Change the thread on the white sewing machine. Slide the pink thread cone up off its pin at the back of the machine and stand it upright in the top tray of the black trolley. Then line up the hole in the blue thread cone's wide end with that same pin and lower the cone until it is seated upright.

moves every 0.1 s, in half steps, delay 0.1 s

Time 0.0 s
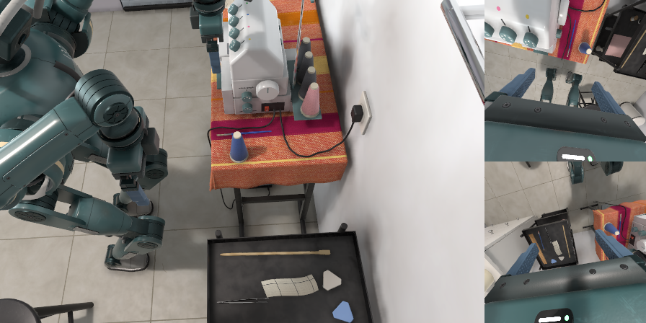C561 R451657332500600500494500600110e392620289 L478672420499600500506500400110e428628475

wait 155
R500502502504502499500
R499506506510508499500
R500512514523516497500
R501516520535522497496
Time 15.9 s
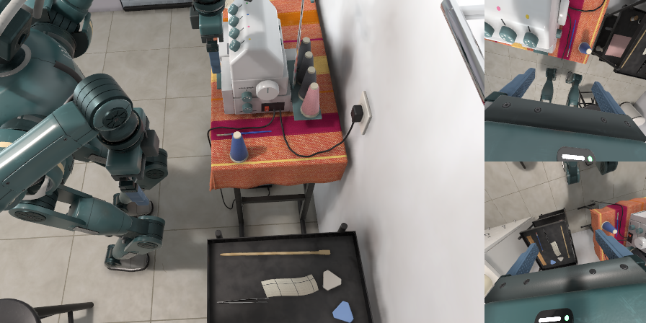C561 R451658333501600505498495600110e391621288 L478672420499600500506500400110e428628475

R502520527545526497500
R504522531553530496497
R505522533557530498500
R507520531557530500497
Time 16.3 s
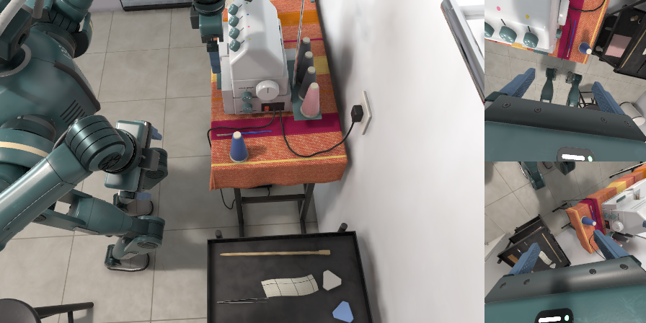C561 R452663339509592539517460590104e388632278 L478672420499600500506500400110e428628475

R509518532557528500500
R511516534559528501500
R513516534558526503500
R515516533560524505494
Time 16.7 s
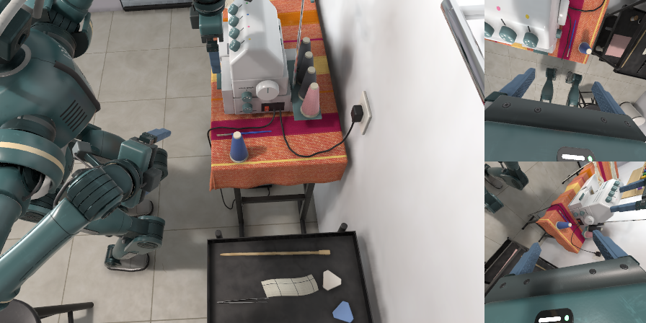C561 R454667346520567572534427559101e385653267 L478672420499600500506500400110e428628475

R517514533560522505500
R521514533560520507497
R523516534559518511500
R527516534561516513496
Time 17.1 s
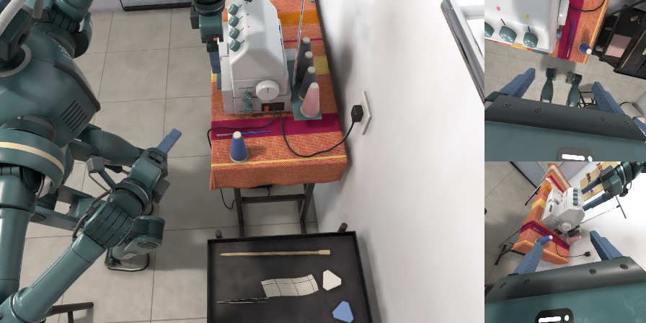C561 R459670353531531590545412514092e385682265 L478672420499600500506500400110e428628475

R531518537560516515500
R539520540560514517494
R548522544560510521500
R557528551556508529493
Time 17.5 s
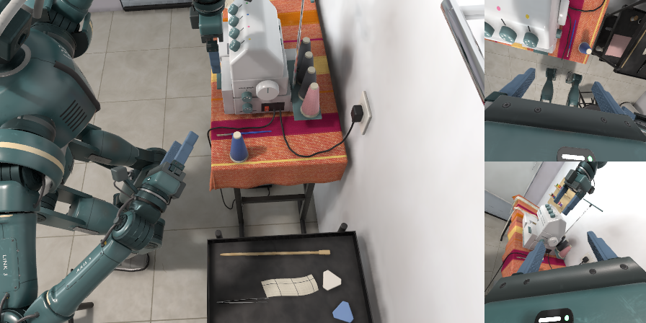C561 R466675362540493591555422470082e386702269 L478672420499600500506500400110e428628475

R572534561547506537500
R581540569538502542494
R584542571526500544500
R581544569511500546495
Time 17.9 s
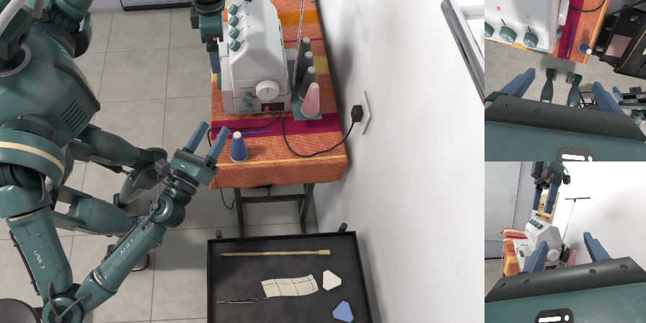C561 R482683376548475584571455446069e399719281 L478672420499600500506500400110e428628475

R572538557500502540500
R566536548495502536496
R563534542491502533500
R559532539489504531496
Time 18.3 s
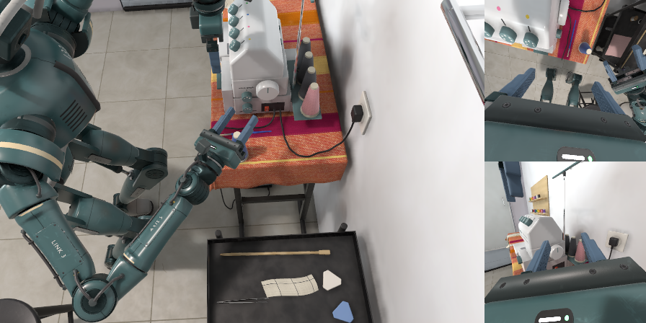C561 R497691389554488583580478444060e418709286 L478672420499600500506500400110e428628475

R561532539485506530500
R565536542483508532500
R572542547479510533500
R577548554475510533500
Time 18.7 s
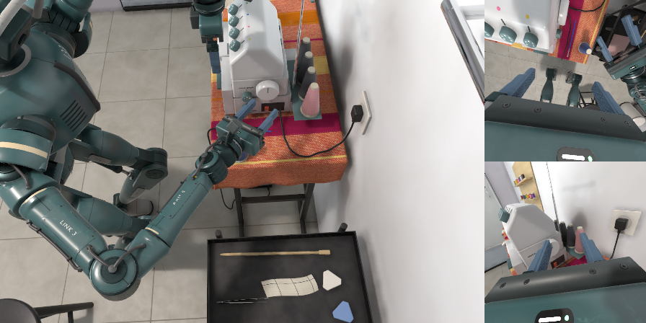C561 R511698399558509581581492442056e435687292 L478672420499600500506500400110e428628475

R584552559473512532500
R584554563474514528500
R574548558479512521500
R557540551485510516500
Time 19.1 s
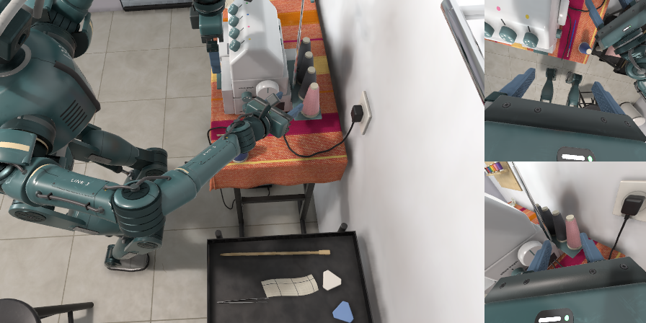C561 R528708412560535572577499436056e449664317 L478672420499600500506500400110e428628475

R537528536493506509500
R521518523495502503500
R509512509
hold
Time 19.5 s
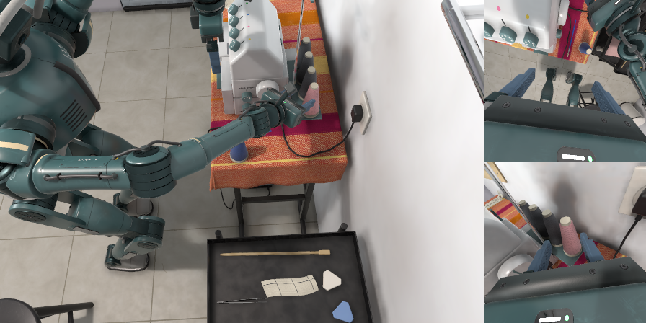C561 R536713419560542568575500434056e452662335 L478672420499600500506500400110e428628475

hold
hold
hold
hold
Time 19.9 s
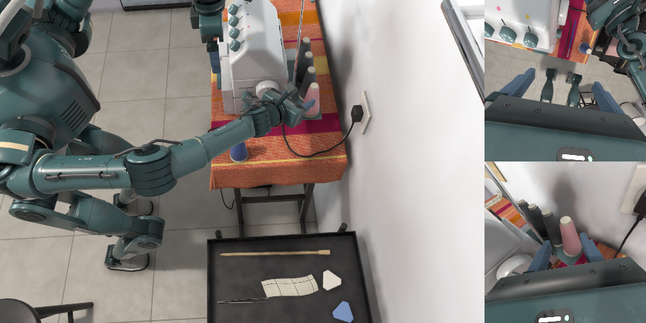C561 R536714419560542568575500434056e452662335 L478672420499600500506500400110e428628475

R500500500
hold
hold
hold
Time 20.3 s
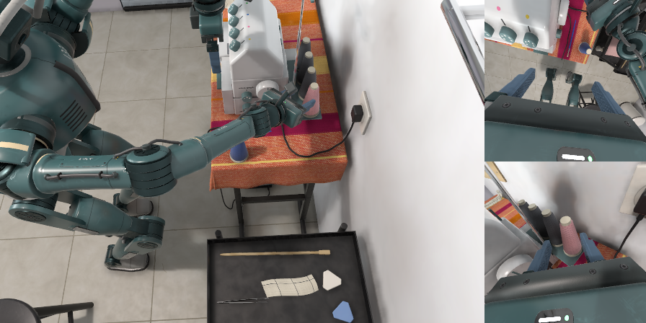C561 R536714419560542568575500434056e452662335 L478672420499600500506500400110e428628475

R502502502
R515506510
R530510519
R537514526
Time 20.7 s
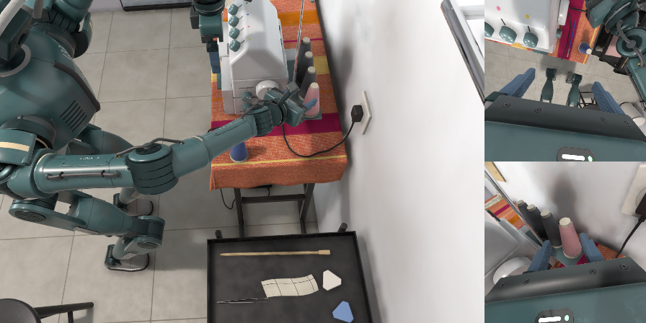C561 R538714421560542568575500434056e453663337 L478672420499600500506500400110e428628475

R536518530
R530516529
R523514524
R512508514
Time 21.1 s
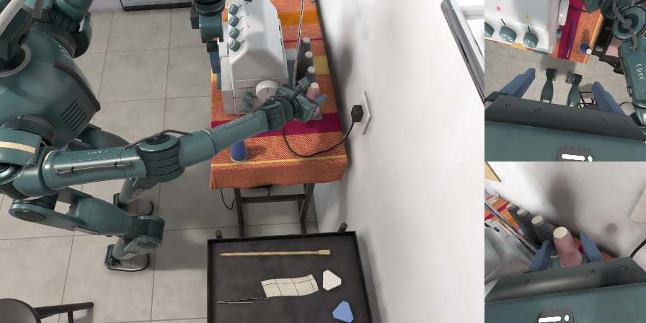C561 R545718427560543568575500434056e453672348 L478672420499600500506500400110e428628475

hold
hold
R500500500500500500472
hold
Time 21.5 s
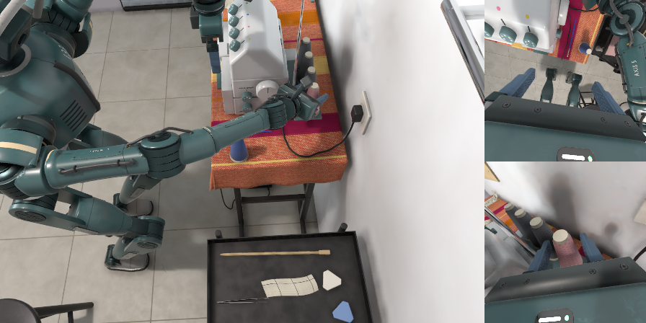C561 R546719428560542568575500434055e453675351 L478672420499600500506500400110e428628475

R500500500
hold
hold
hold
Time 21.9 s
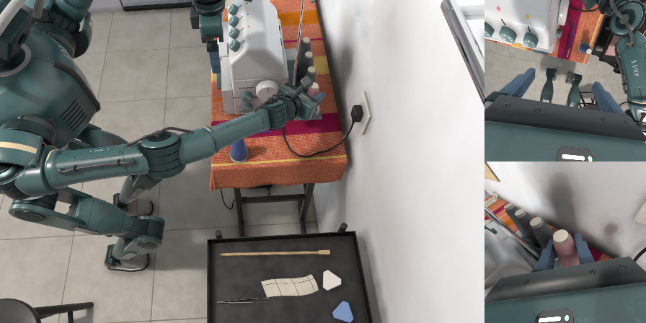C561 R546719428560543568575500434036e453675352 L478672420499600500506500400110e428628475

hold
hold
hold
hold
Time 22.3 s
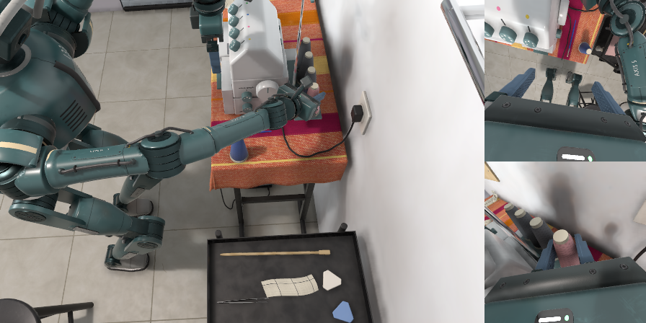C561 R546719428560543568575500434036e453675352 L478672420499600500506500400110e428628475

R500482500
R500462500
R500440498
R500426498
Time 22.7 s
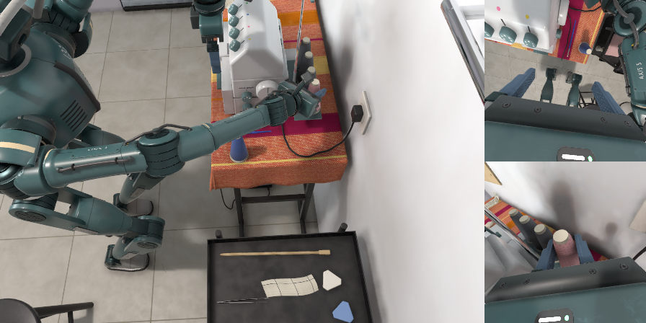C561 R546713428560542568575500434036e453672351 L478672420499600500506500400110e428628475

R500418498
R500422502
R500438502e490456511
R500458500
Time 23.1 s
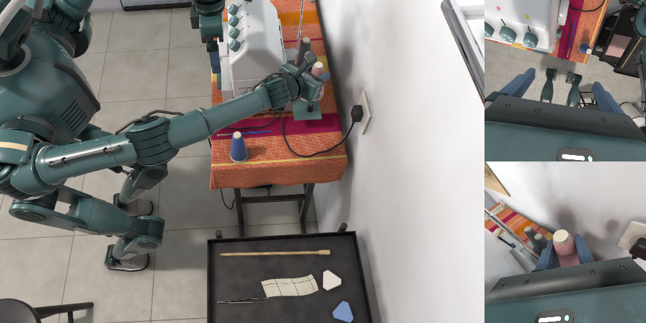C561 R546696428560542568575500434036e451660351 L478672420499600500506500400110e428628475

R500480498
R500494500
hold
hold
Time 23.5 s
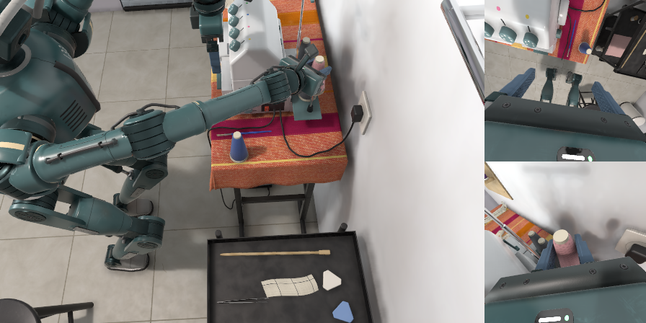C561 R546692428560542568575500434036e450656352 L478672420499600500506500400110e428628475

hold
hold
hold
hold
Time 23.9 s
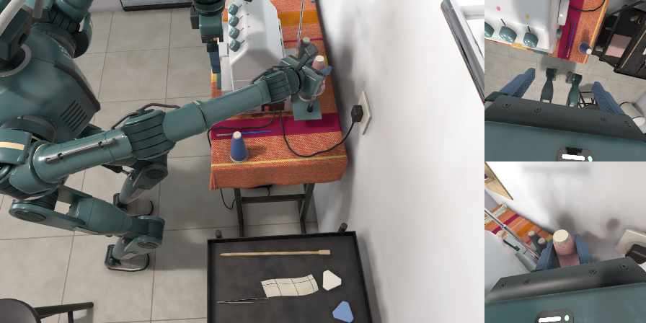C561 R546692428560542568575500434036e450656352 L478672420499600500506500400110e428628475

hold
hold
R498502490500504500500
R492504474500510500500
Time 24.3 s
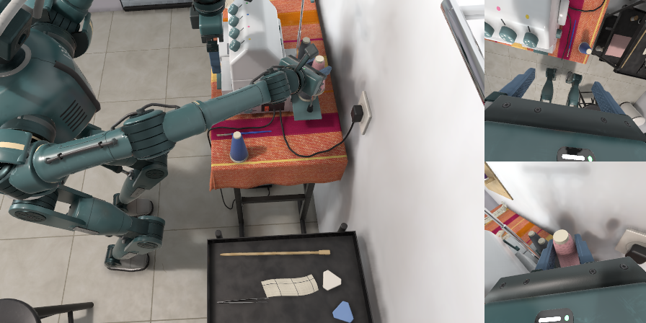C561 R546692428560542568575500434036e450656352 L478672420499600500506500400110e428628475

R481506449500518500500
R472510427500524500500
R465512408500530500500
R459514397500534500500
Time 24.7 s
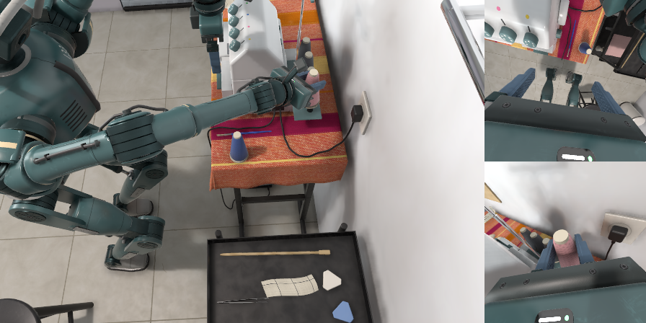C561 R541694416570542558564500423036e448646344 L478672420499600500506500400110e428628475

R458514391498536500500e465440452
R458516389498538502500e470462441
R456518390498536502500e475476436
R455516394500536500500e477486434
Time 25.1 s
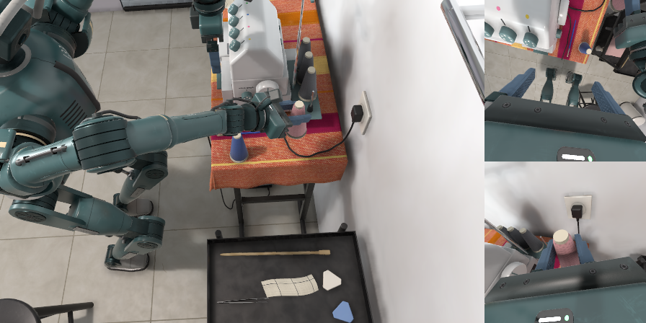C561 R532697392583542537541500409036e441633332 L478672420499600500506500400110e428629475

R455514394500536500500e481502426
R455516394500536500500e482520414
R455514394500536500500e483534411
R455514394500536500500e481546408
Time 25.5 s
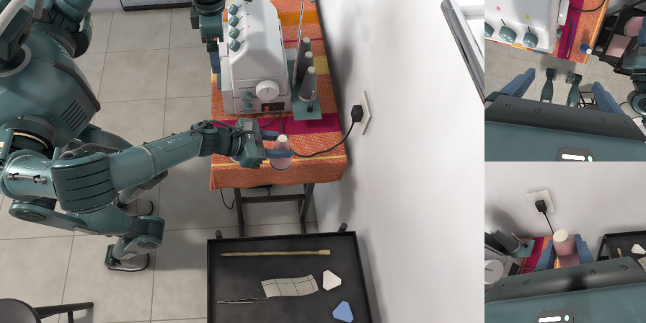C561 R521701369590542514515500401036e436633315 L478672420499600500506500400110e428628475

R455516394500536500500e479556412
R453518394500536500500e474564415
R453522396500534500500e470572419
R454526398500532500500e465578424
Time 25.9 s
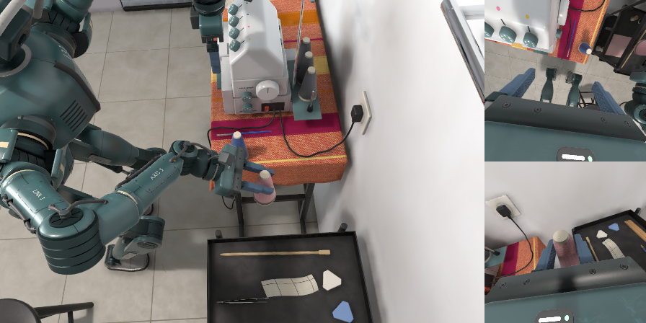C561 R510705346590542489488500401036e431644296 L478672420499600500506500400110e428628475

R456536400500530500500e463582436
R458546405500528500500e458582441
R462560414500522498500e458582453
R466574426500516498500e463564464
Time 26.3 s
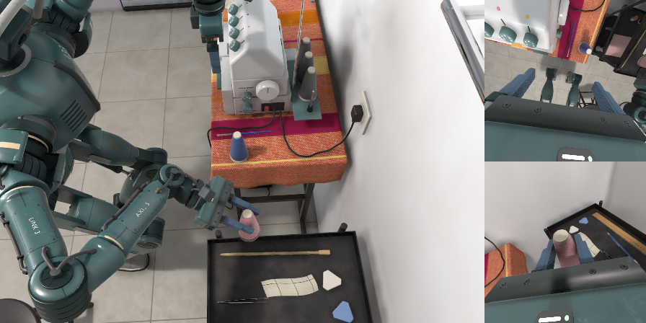C561 R500714324585543470467500406036e422662280 L478672420499600500506500400110e428628475

R472586441500508500500e467558475
R478590454
R483578467
R487560478e487530494
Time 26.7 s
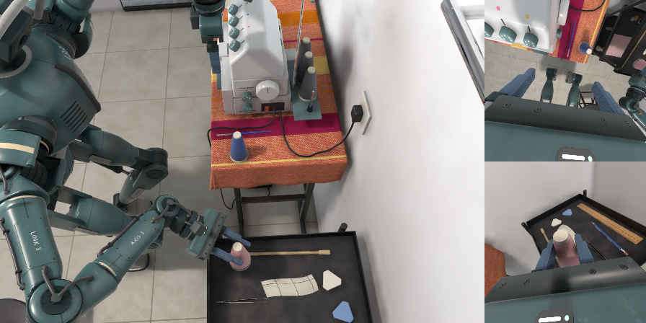C561 R495733311584542465462500408036e415675274 L478672420499600500506500400110e428629475

R494544489e496526499
R497532493
R500516500
hold
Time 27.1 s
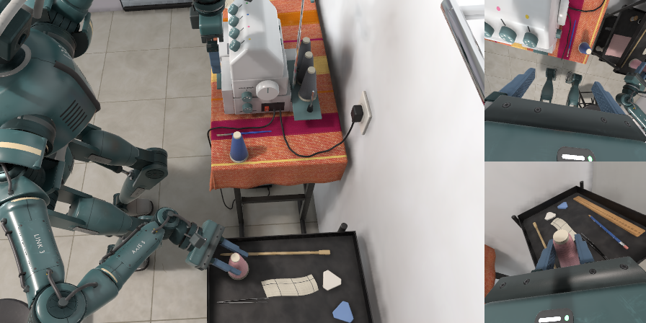C561 R493741309584542465462499408036e414680274 L478672420499600500506500400110e428628475

hold
hold
hold
hold
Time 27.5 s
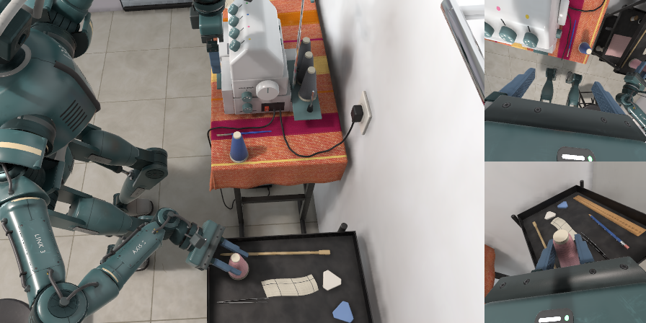C561 R493741309584542465462499408036e414680274 L478672420499600500506500400110e428628475

R500502500
R500506500
R500510500
R500510500
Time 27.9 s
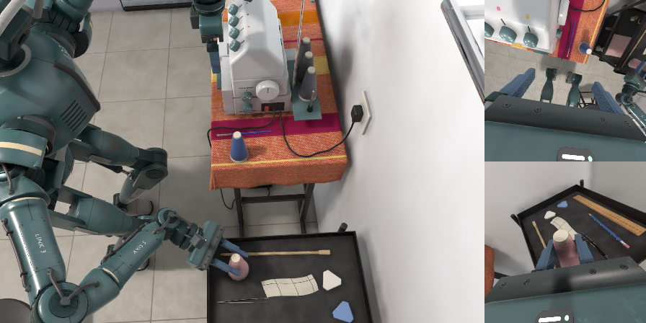C561 R493742309584542465462499408036e414680274 L478672420499600500506500400110e428628475

R500510500
R500510500
R500512500
R500512500
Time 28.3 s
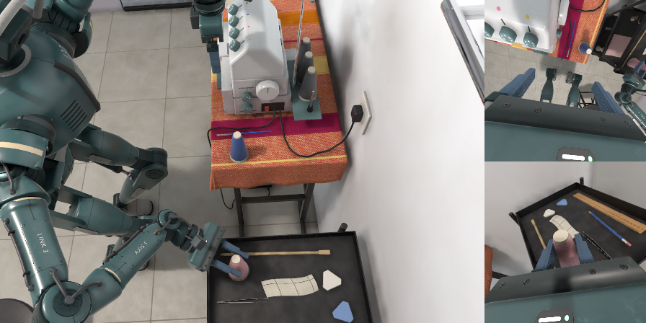C561 R493745309584542465462499408036e415681274 L478672420499600500506500400110e428628475

R500510500
R498510500502500500500
R498500500502500500500
hold
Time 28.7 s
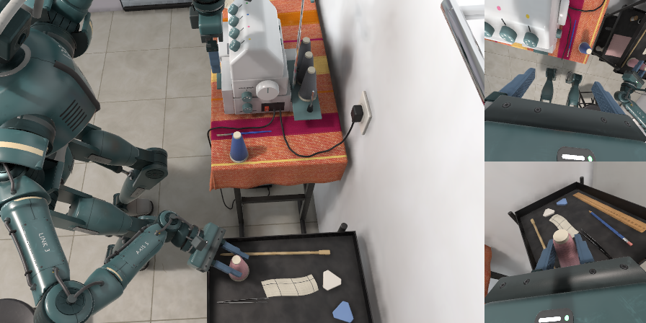C561 R494746309584541465462499407036e415682275 L478672420499600500506500400110e428628475

R500500500
hold
hold
hold
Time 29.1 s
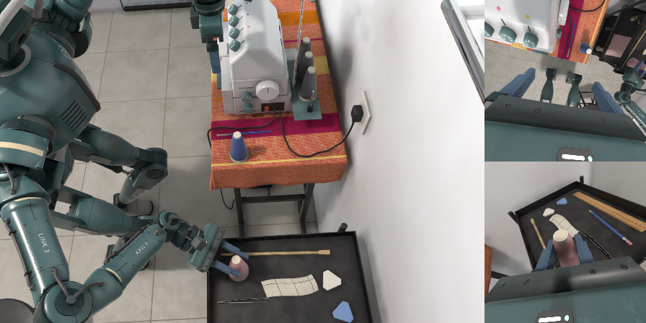C561 R493746309584542465462500407036e415682275 L478672420499600500506500400110e428628475

hold
hold
hold
hold
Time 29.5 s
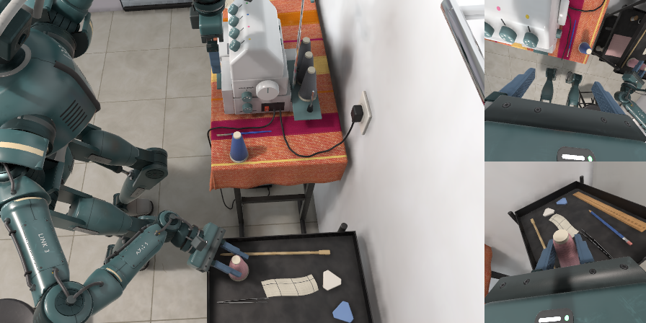C561 R493746309584542465462500407036e415682275 L478672420499600500506500400110e428628475

hold
hold
hold
hold
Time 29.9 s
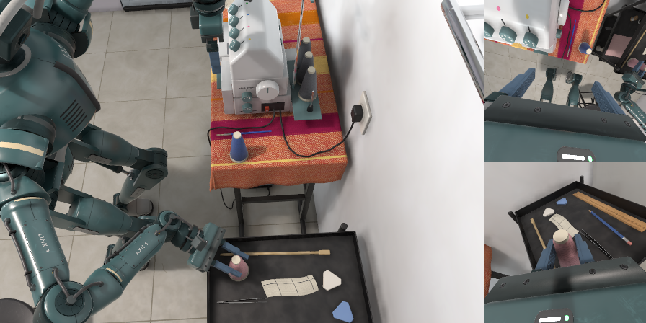C561 R493746309584542465462500407036e415682275 L478672420499600500506500400110e428628475

hold
hold
hold
R500500500500500500526
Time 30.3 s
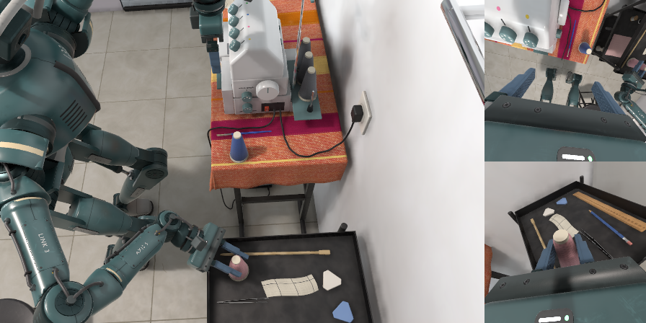C561 R493746309584542465462500407036e415682275 L478672420499600500506500400110e428628475

hold
hold
hold
hold
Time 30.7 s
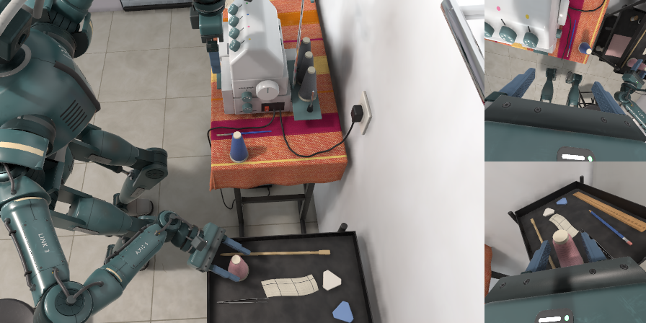C561 R493746309584542465462500407062e415682275 L478672420499600500506500400110e428628475

hold
R498492502
R491476503
R487452506
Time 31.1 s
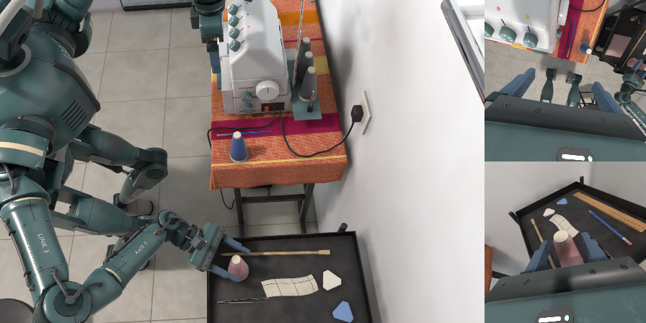C561 R493744309584542465462500407062e415681275 L478672420499600500506500400110e428628475

R482428510
R479418521500494500500
R479428543500482500500
R485450562500474500500
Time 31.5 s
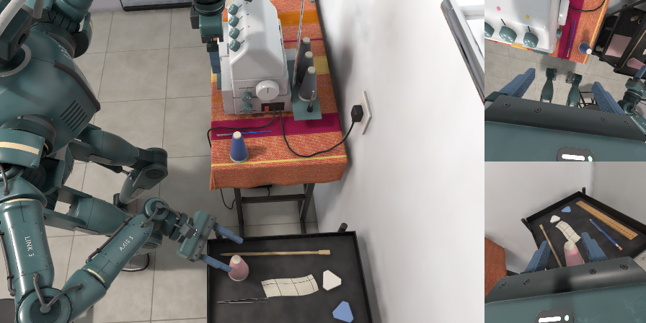C561 R489729313585542469465500406062e409678271 L478672420499600500506500400110e428628475

R491474575500468500500
R494490580500464500500e512492504
R496496580500464500500
R496496580500464500500
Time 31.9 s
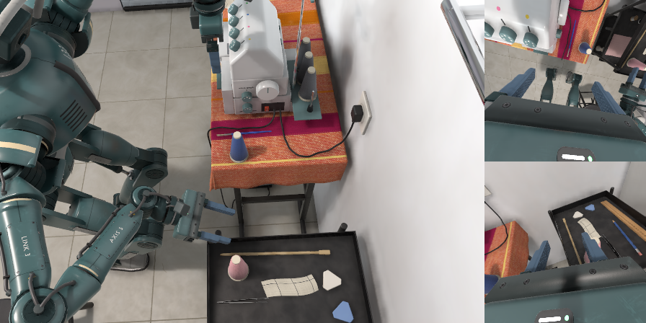C561 R487724330590542490490500401062e408676271 L478672420499600500506500400110e428628475

R494498580500464500500
R494498580500464500500
R494498580500462500500
R492498580500462500500
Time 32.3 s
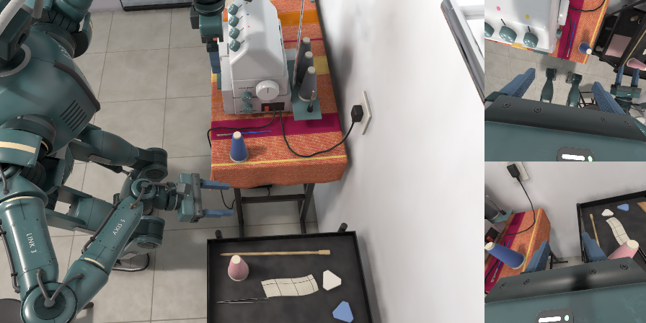C561 R486723348589542515517499401062e413675273 L478672420499600500506500400110e428628475

R492498578502464500500e524488516
R492498578502464500500
R492498578500464500500
R491498577500464500500
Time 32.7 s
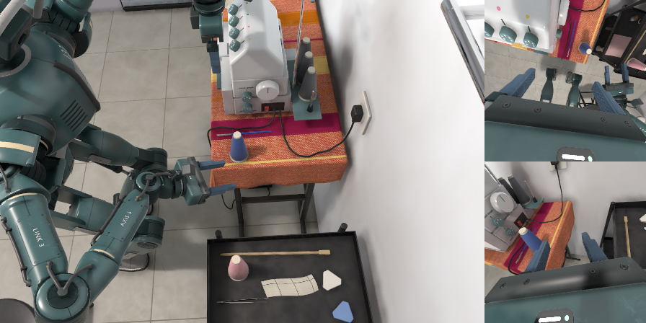C561 R485723365582542539543500410062e418674276 L478672420499600500506500400110e428628475

R491498577500464500500
R489498575500464500500
R489498571500466500500
R491498559500472500500
